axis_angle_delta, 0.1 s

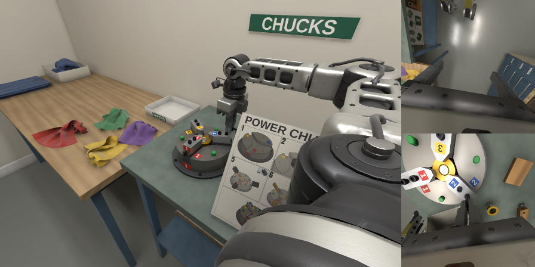R 334 -553 1002, 1 0 -100, -4 -100 0, 5. L 357 188 1307, 0 0 -100, 0 100 0, 110. Base. Head -53 36. Camera 93 -70 1358, 49 -65 -58, -79 -61 0

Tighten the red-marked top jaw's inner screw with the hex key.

right position: 0.0 0.0 0.4; rotation: 0.02 0.00 1.00 0.7; gripper: 0.0
left position: 0.0 0.0 0.0
base: 0.0 0.0 0.0
head: 0.1 0.0
